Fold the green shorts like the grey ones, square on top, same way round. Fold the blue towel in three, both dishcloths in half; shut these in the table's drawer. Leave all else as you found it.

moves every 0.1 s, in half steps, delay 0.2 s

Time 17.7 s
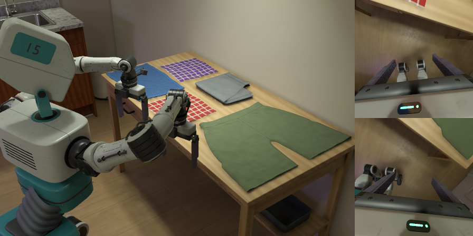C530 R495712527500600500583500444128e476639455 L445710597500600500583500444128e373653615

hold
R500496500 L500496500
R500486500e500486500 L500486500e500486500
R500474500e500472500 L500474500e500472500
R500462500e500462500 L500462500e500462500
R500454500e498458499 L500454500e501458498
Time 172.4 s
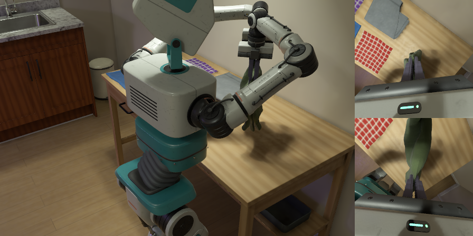C530 R571664586500600502598500479006e591606512 L582664634505598521598500479006e506609633

R505498491500482500500 L477498494498484499500
R505498491500484500500 L476498496498484499500
R506500494500484500500 L477498494497482501500
R506500494498482499500 L477500494497482501500
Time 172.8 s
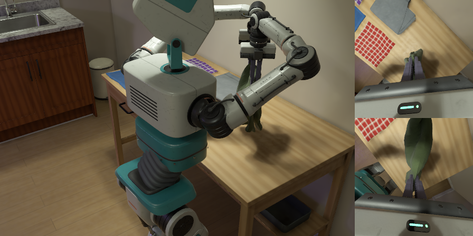C530 R573664584500600502600500490006e592607511 L578664632503598520599499490006e503608635

R506500494498482499500e500498494 L477500494497484501500
R506498494500482500500 L476500496497484501500
R505498493500484500500 L477498494498482499500
R505500491500484500500 L477498494498482499500
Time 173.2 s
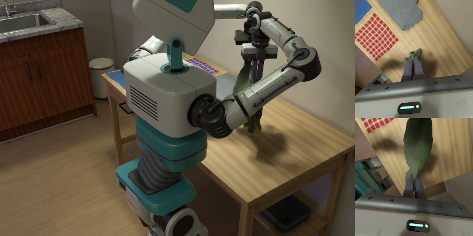C530 R574664583500600501600500503006e592608510 L572664631500598519600500503006e501607637

R507500492500482500500 L477500494497482501500
R506498494500482500500 L477500494499484502500
R506498494500482500500 L477500494499484502500
R506500496500482500500 L479498492498482499500
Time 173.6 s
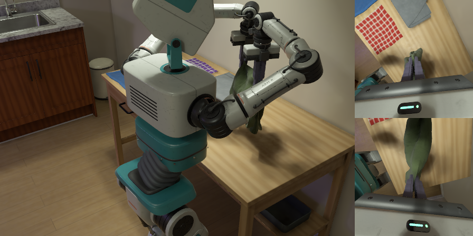C530 R575664581500600502599500516006e593609509 L567664630497598517599500516006e498606639

R506500500500484500500 L482498491500482500500
R508500501500484500500 L483498489500484500500
R508500501500484500500 L481500489499484502500
R508498501500484500500 L483500489500484500500
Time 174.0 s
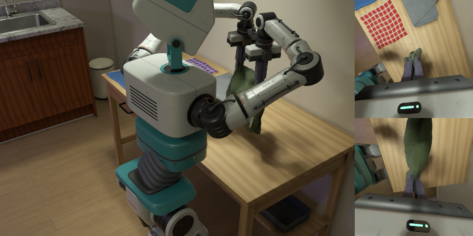C530 R577664581499600502596500528006e594611508 L563664628495598517596500529006e495604640

R506498502500484500500 L483500489500484500500
R506500502500484500500 L483498489500484500500
R506500500500484500500 L483498489500484500500
R508498501500482500500 L483500489500484500500
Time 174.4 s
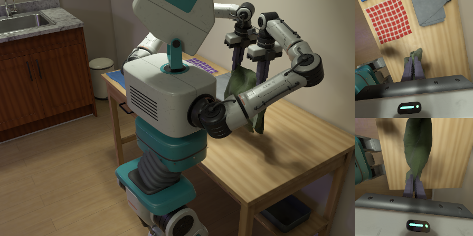C530 R579664581499600501591500541006e595612509 L559664625493598516591500542006e493603640

R508498501501482498500 L481500489500484500500e490488498
R508500501501484498500 L481500489497484501500
R506500500500484500500 L483498489498484499500
R508500501500484500500e500500500 L483500489500484500500
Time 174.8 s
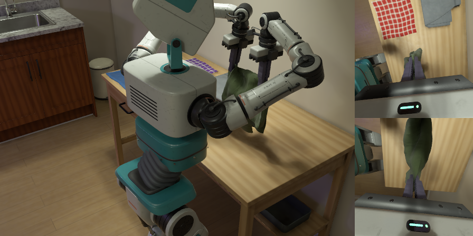C530 R580664582499600502586500551006e595613509 L555664623491598515586500551006e492601640

R508500503500484500500e498498499 L483498489500484500500
R504498501 L489498494499490502500
hold
L500500500
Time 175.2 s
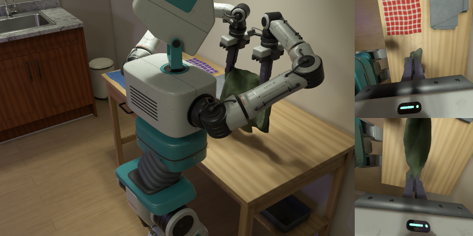C530 R582664582499600502579500561006e595614509 L552664621490599514580500561006e489600641

hold
hold
hold
hold
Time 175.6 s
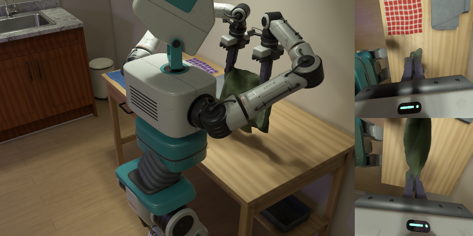C530 R582664582499600501579500561006e595614509 L552664621489598513579501561006e489600641

hold
hold
hold
hold
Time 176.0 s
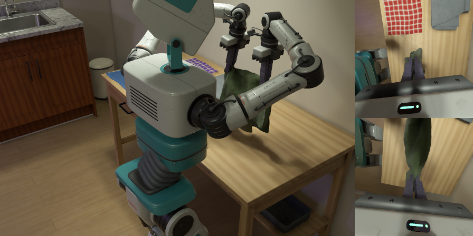C530 R582664582499600501579500561006e595614509 L552664621489598513579501561006e489600641

hold
L500498500501500498500
hold
hold
hold
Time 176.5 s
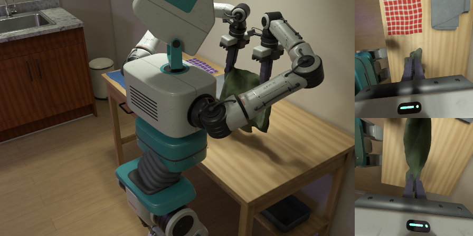C530 R582664582499600501579500561006e595614509 L552664621489599513579500561006e489600641

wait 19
B494500500
B481500500
B466500500
L493496495 B453500501
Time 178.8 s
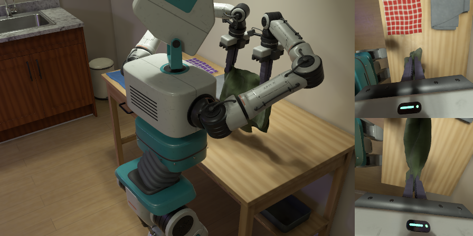C530 R582664582499600501579500561006e595614508 L551664621490599513579500561006e488600640

B445500501
B443500500
B445500500
B452500500
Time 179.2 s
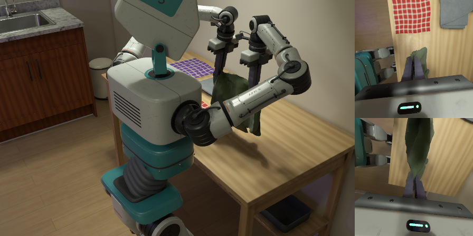C530 R566664570499600501579500561006e580614497 L536664609490599513579500561006e474600629

B462500500
B476500500
B491500501
B501500505
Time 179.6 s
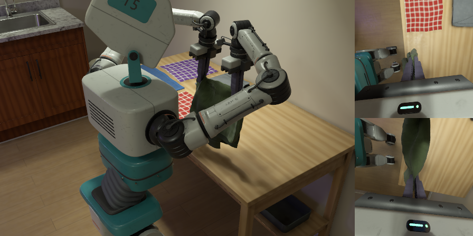C530 R548664556499600502579500561006e561613483 L518664595490599514579499561006e455600615

B503500511
R500500500 B502500519
B502500527
R498498499500498500500 B502500534
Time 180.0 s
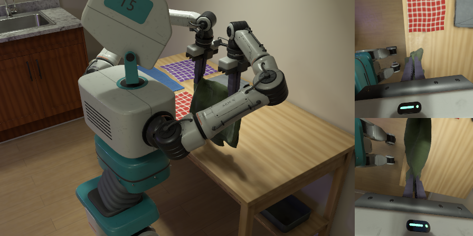C530 R548664558499600501578500562006e562614485 L516664596489599513578500562006e453600615

L499500502 B502500541
R499500502 B502500547
B503500553
B504500559
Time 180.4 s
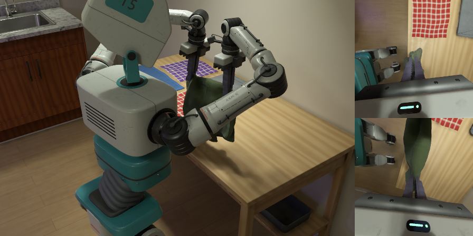C530 R543664568499600501571500570006e565614497 L508664603488599512572500570006e443600616

L499500502 B504501564
B504501569
R497498501 L498498499500498500500 B504500573
L498498499 B505500576
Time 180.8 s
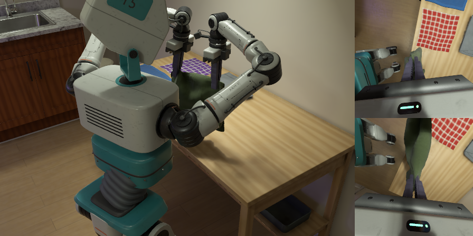C530 R532664585498600501558500582006e566614519 L491664614486599510558500581006e425600615

B505500579
B505500581
B505501583
B506501583
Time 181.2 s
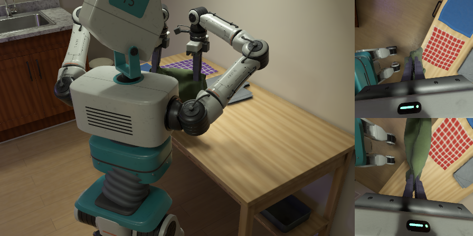C530 R513664604498600501538500593006e561614548 L467664623484599506537500593006e403600609

B506500583
L500500500499500502500 B505500582
B505500580
B505501578
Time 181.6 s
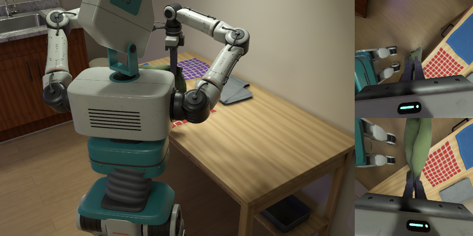C530 R488664620498600500513500599006e549614577 L439664626483599502513500599006e381600596

B505501576
B505500572
B504500568
L503498499 B504500563
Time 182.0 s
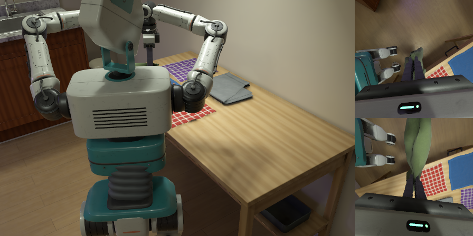C530 R462664628498600500489500599006e531614602 L413664623483598498489500599006e363600580

B504500558
B503500552
B503500546
R503498499 L502498501 B502500539
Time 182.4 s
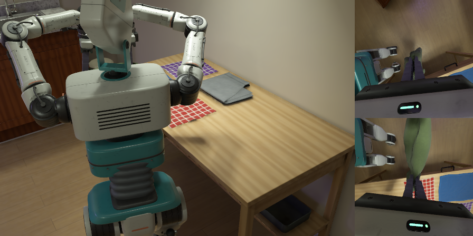C530 R437664630498600499468500595006e509614620 L391664614484599494468500595006e351600560

B502500532
B502500525
B501500517
R502500501 L502500501 B501500510
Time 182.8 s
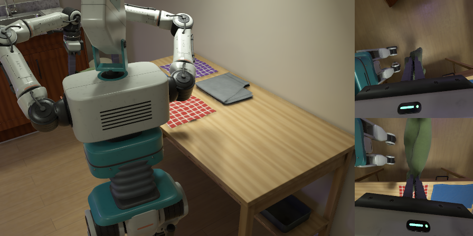C530 R426664629498600499458500591006e500614626 L381664609484598493458500591006e348600553

B502500503
B507500500
B516500500
L499500502500502500500 B526500500
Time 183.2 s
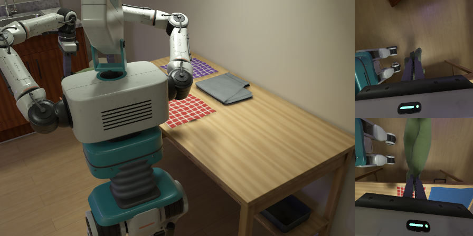C530 R422664629498600499455500589006e496614628 L378664607485598492455500589006e346600550

B536500500
B544500500
B551500500
L497500501 B557500500
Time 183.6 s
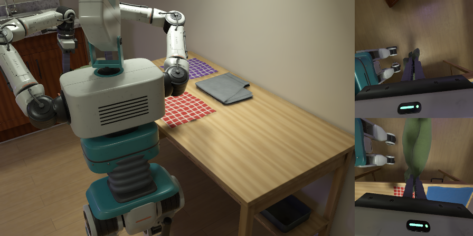C530 R418664638498600499455500589006e492614637 L374664616484598492456500590006e342600559

B562500500
B566500500
R500500500 B568500500
B568500501
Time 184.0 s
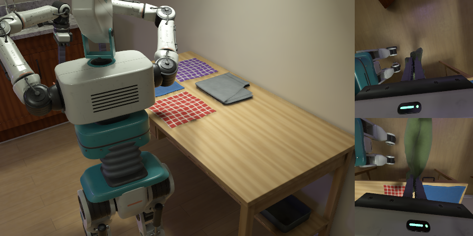C530 R407664660498600499455500589006e481614659 L363664638484598492456500590006e331600581

B567500501
B565500500
B562500500
B557500500
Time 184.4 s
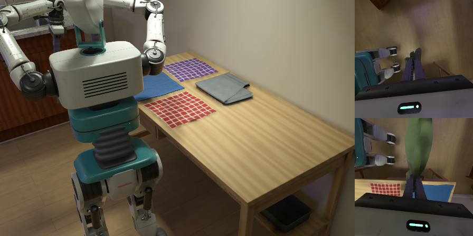C530 R392664690498600499455500589006e465614692 L347664668485598492456500590006e315600614

B551500500
B544500500
B536500500
B527500500
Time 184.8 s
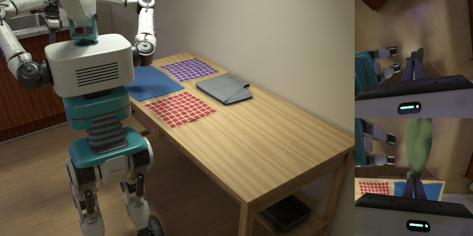C530 R382664710498600499455500589006e457614709 L338664688485598492456500590006e307600630

B517500500
B507500500
B501500497
B500500492
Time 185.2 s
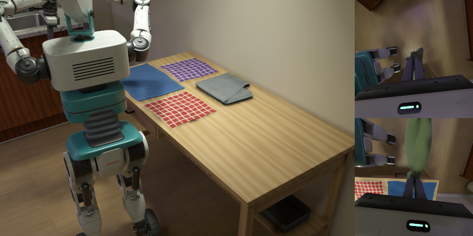C530 R376664721498600499455500589006e451614720 L332664699485598492456500590006e301600642

B501500484
B502500477
L502500501 B503500470
R503498499 B503500463
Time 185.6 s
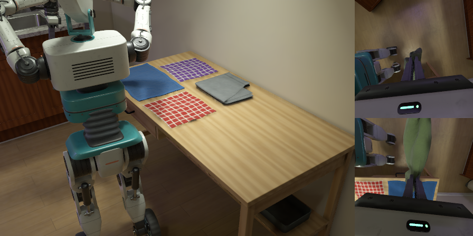C530 R379664722498600499457500590006e453614719 L334664701484598493458500591006e302600644

B504500457
B504500451
R502500501 L501498503 B504500445
B504500440
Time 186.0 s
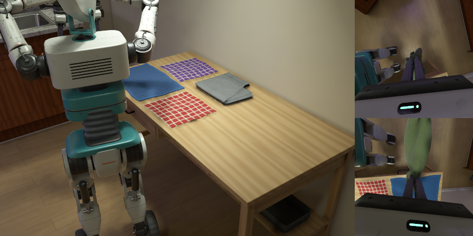C530 R391664725498600499467500595006e464614714 L344664709484598494468500595006e305600656

B505500435
R500498500500502500500 B505500431
B505500427
L501500498 B505499424
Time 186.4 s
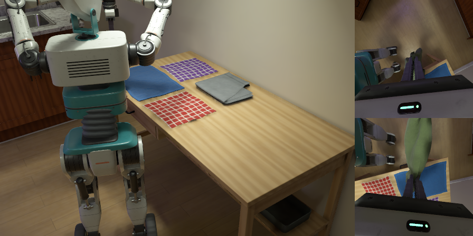C530 R411664727498600500485500599006e481614703 L362664720483598497486500599006e314600675

B506499421
R503500499 B506500419
B506500418
B506499417
